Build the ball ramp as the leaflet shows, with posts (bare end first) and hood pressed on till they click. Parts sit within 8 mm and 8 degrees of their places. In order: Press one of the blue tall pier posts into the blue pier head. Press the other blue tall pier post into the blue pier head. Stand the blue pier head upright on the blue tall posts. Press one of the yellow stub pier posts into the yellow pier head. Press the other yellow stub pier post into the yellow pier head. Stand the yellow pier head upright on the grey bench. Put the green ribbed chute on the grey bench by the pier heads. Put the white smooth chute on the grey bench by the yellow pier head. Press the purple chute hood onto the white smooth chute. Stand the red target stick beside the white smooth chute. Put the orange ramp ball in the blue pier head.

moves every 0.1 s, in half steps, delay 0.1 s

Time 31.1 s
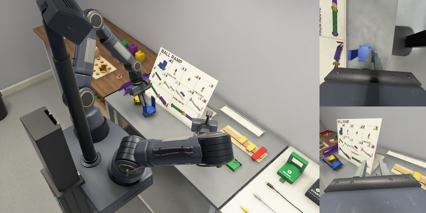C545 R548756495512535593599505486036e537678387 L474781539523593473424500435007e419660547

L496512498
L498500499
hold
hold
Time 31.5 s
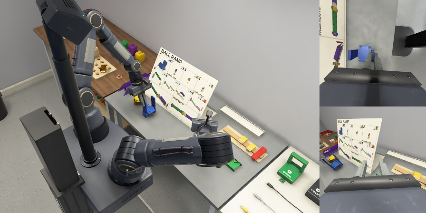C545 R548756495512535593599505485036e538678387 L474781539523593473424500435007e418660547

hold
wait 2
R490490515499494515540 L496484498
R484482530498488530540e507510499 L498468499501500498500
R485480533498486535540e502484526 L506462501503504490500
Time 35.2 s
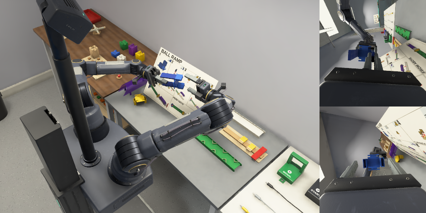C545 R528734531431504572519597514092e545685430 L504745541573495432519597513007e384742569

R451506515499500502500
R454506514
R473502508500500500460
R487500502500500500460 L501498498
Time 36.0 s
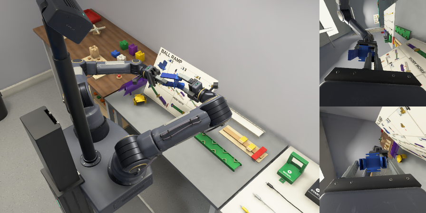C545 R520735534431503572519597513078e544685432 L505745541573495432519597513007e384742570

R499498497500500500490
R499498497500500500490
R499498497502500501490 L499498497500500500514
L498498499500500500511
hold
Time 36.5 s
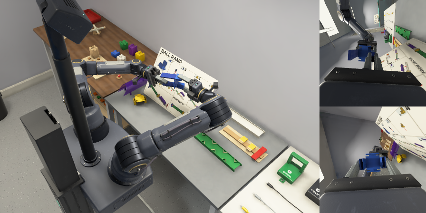C545 R520735534431503572518597513073e544685432 L505745541573495432519597513007e384742569

hold
L499500497
hold
L496500500500500500512
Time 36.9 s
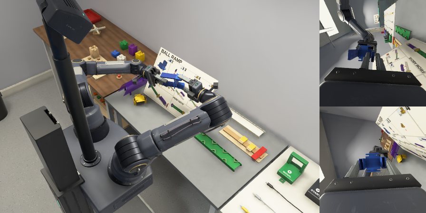C545 R520735534431503572518597514073e544685432 L505745541573495432519597513018e384742569

L474500507
R497500496499498497500 L451504520499498502500
R491504495500494487500 L440504537486486509500
R482512495503488477500 L443502549474476516500
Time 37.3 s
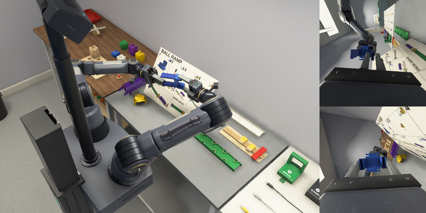C545 R520736534431504572519597513073e544685432 L499746544574495433518597513021e379742568

R458524498503482463500 L455500551467470519500
R436536502503476452500 L467500550465468520500e439494470
R423542505503474447500 L471500551464466522500
R425540506504474448500 L472498549464468522500
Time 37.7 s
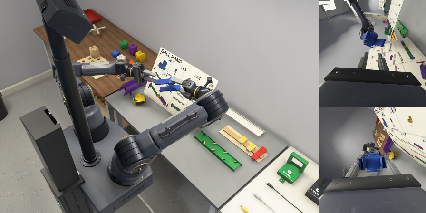C545 R511741534425522562542589520073e540681437 L489747555588493452504600492030e363740561

R427540507504472445500 L473500547464466522500
R429540506503474447500 L474502545467468519500
R429540506505474446500 L477502535474474516500
R429538506505474446500 L484500523481482510500
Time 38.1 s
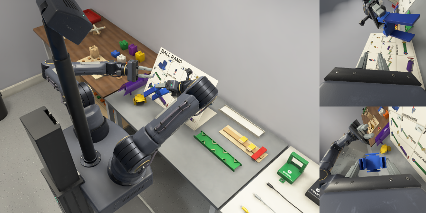C545 R495750536428550548568565533073e531673446 L483747566597498477493594465030e353733556

R432538505503474447500 L493498510490492506500
R434538506503474447500 L499498502
R433536508504474445500
R435536507504474448500
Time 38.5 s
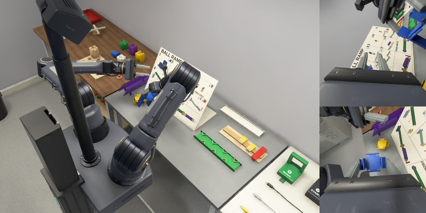C545 R479760539446575537580533551073e515665457 L481747570599502485491589456030e350729555

R443542506503476454500
R453550505502480461500
R472548501501488476500
R490538497
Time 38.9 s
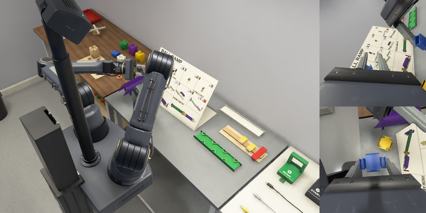C545 R467769541469590531576503565073e493661468 L481747570599502485492589456030e351729555

R500520496
hold
R499498497
R498498499501500498500
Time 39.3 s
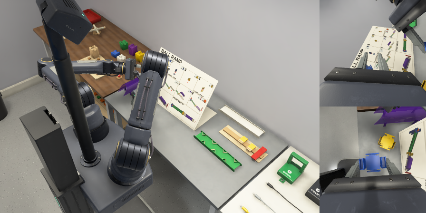C545 R466775541472591531574501567073e491663471 L481747570599502485491589456030e351729555

hold
hold
R502514496
R502528496501502503500
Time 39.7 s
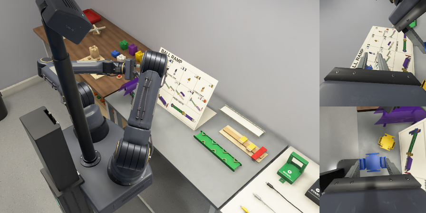C545 R465775541472591531574500567073e490663471 L481747570599502485492589456030e351729555

R501526498
R501512498
R499504497
hold
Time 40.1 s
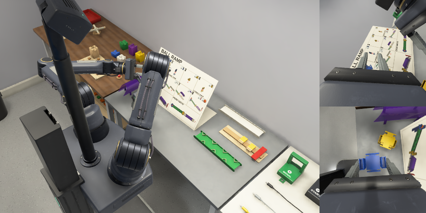C545 R466780541472591531575501566073e492666473 L481747570599502485491589456030e351729555

hold
R502500496500500500515
hold
hold
hold
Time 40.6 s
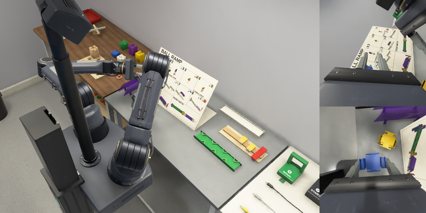C545 R466780541472591532575500566076e492666473 L481747570599502485492589456030e351729555

R499494497
R499478497
R505460494500500500460
R525446486501506498460e506466463
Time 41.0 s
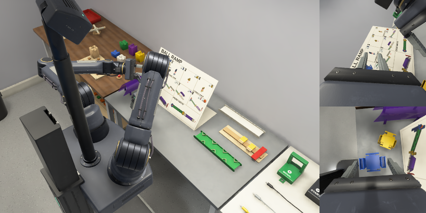C545 R466778541472591531575500566088e492665473 L481747570599502485492589456030e351729555

R550440477501516498460
R583458467502528501462
R608478457502538501500
R619492454500540500500
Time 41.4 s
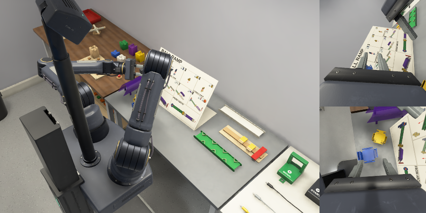C545 R477768536476590535583500556053e495657462 L481747570599502485492589456030e351729555

R621496455500542500500
R622498451501544498500
R622498451501544498500
R622498451503542499500
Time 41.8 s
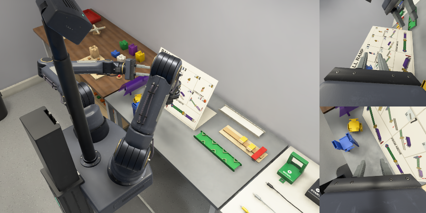C545 R504767526489590542596499527043e502653452 L481747570599502485492589456030e351729555

R622498451503542499500
R620500452500542500500
R619498454500542500500
R623498449501542498500 L499498497
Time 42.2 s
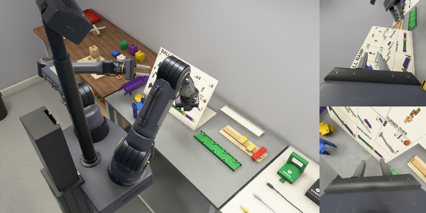C545 R531766516503590544600499495043e508653446 L481747570599502485491589456030e351729555

R623498447501544498500e528510485
R619500449503542499500e527512492
R621500450503542499500e524516501
R622506448500542500500e527524509
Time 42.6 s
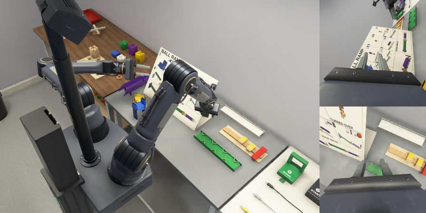C545 R558766505517589542593500463043e513655442 L481747570599502485491589456030e350729555

R618518451500542500500
R608538453501540498500
R599558457501536498500
R584574465501528498500
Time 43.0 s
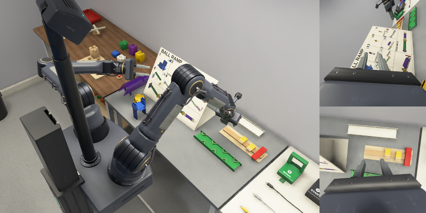C545 R584771495529589534577500436043e521662446 L481747570599502485491589456030e350729555

R568582473501522498500
R539566486503514499500
R514546498
R504522502
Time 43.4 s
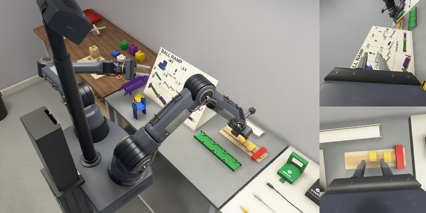C545 R599787489535589530564501423043e531676450 L481747570599502485491589456030e350729555

hold
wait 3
R499500497
hold
hold
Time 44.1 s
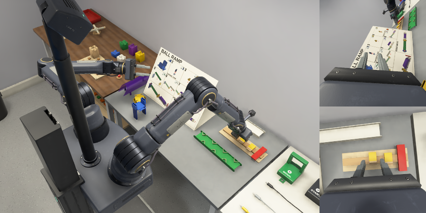C545 R599790490535589530564500423043e533678450 L481747570599502485491589456030e350729555

hold
R500522500498500499500
R500544500
R500540500
R500520500500500500460
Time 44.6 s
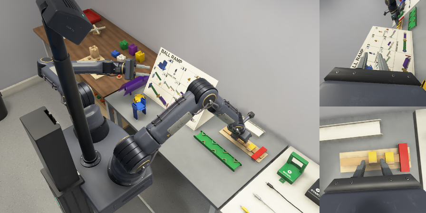C545 R599795490535589529564500423043e534682451 L481747570599502485492589456030e350729554

R501506498500500500460
R499502497500500500460
R499500497500500500461
hold
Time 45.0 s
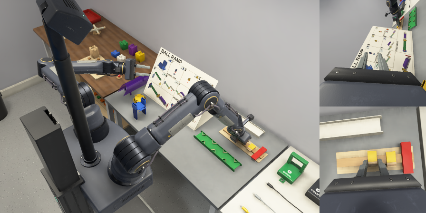C545 R600798490535589529564499423027e535684451 L481747570599502485491589456030e350729554

hold
R498496499 L502498496499498502490
R495472497 L513500493491496513500
R486448497504498497500 L524500488482494527500
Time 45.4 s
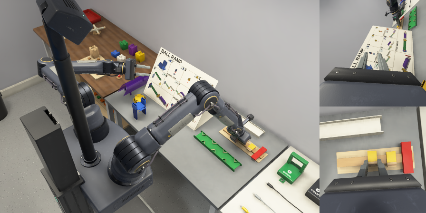C545 R599797490535589529564499423027e535684452 L482747570599504486490589455028e350729555

R453438500510494494500 L534500486473492538500
R415440508517490489500 L541502481467490546500
R392446516523486487500 L542504479464490547500
R388454525525484486500e521480387 L541504478466490548500
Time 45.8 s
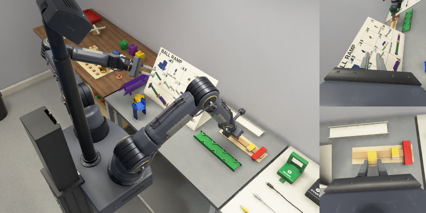C545 R586785492539583539568502427027e532672441 L490748567595530488469570436020e360705560

R389458539529482483500e527508408 L540502480466490548500
R391462554531480480500e533528441 L540500480466488548500e629370465
R390466564533480479500e537544472 L540498480466488548500e624400461
R389468571536480478500e538556502 L538496479466490548500e617428462
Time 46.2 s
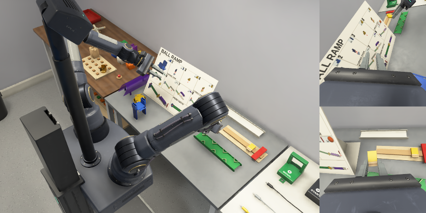C545 R561776501543567560578506438027e537671422 L499749563580558483456537418020e386673557

R390470573538478479500e535564527 L536496478466490548500e611452465
R391470571535478480500e531570548 L535498476465488549500e603474475
R391470574535478480500e525576565 L535496476465488549500
R393470580536478478500e517580581 L536496474465490549500
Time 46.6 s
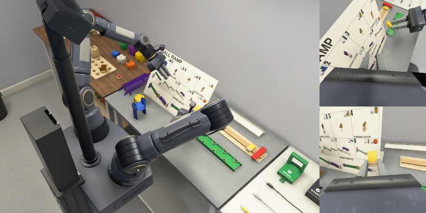C545 R537769517540542582588507453027e544683427 L507748558556577470457497410020e410662550

R406468589536478478500e502574587 L535496476466490548500
R420464598534478477500 L534494475467490546500
R442468589530482482500 L528494476472490540500
R460472572523486487500 L522494480477492531500
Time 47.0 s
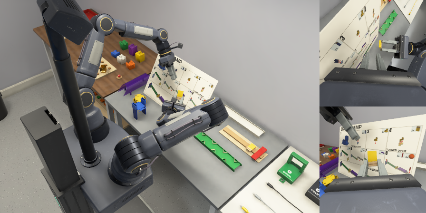C545 R519762537530513594595502469027e545698445 L515748553531583453471461413020e430666549

R479484541513492493500 L511496488487496516500
R492496511504496497500
L499498497500500500500
hold
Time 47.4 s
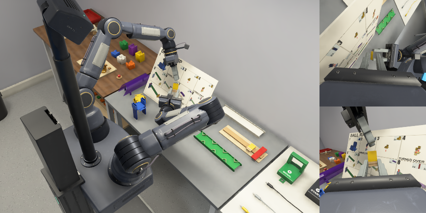C545 R515759545526504597597500474027e543703451 L517747551523582447478451415020e438671549

hold
hold
R499498497
L496510491
L491532482501500498500
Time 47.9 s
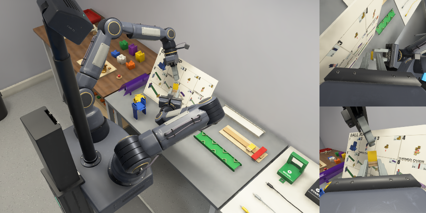C545 R515759545525504597597500475027e543703451 L518747552523582447478451415020e438671549

L491540479
L493528483
L497514489500500500480
L497504496
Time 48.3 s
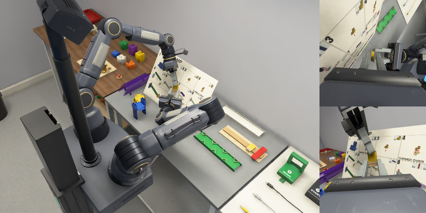C545 R515759545525504597597500475027e543703451 L516754548524582447478452415020e438671550

hold
hold
hold
hold
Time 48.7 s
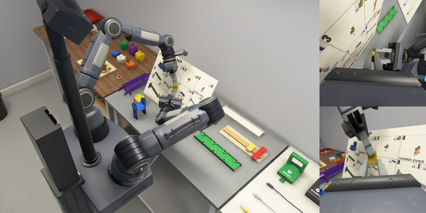C545 R515759545525504597597500475027e543703451 L516755548524581447478452415007e438671550

R498498499500500500515
R498498499500500500509
hold
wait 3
R498498483
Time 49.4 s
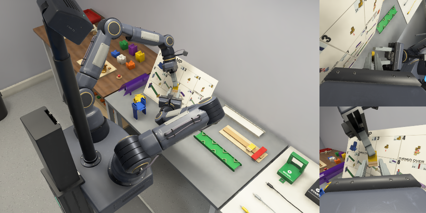C545 R515759545525504597597500474036e543703451 L516755548524581447478452415006e438671550

R492498455
R513504432494506503500e511482465 L486504502502506496500
R556516423483512511503e514460438 L462512507505518491500
R590524423474516516500e516444413 L435522516508530484500
